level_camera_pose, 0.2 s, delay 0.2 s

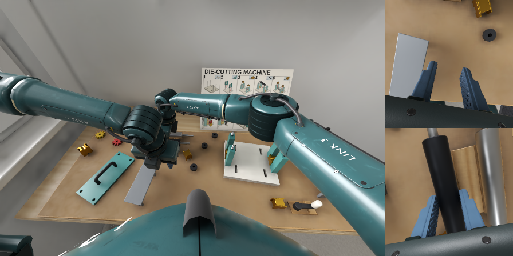R -118 468 389, -17 99 0, 4 1 100, 31. L -90 397 239, 2 98 19, 99 1 -16, 34. Base. Camera 539, 0 71 71, 100 0 0
R471617347483599500504501600031 L478599310502598519599501484034 B500500500

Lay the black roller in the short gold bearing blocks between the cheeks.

R471616347483598500504501600000 B500486501
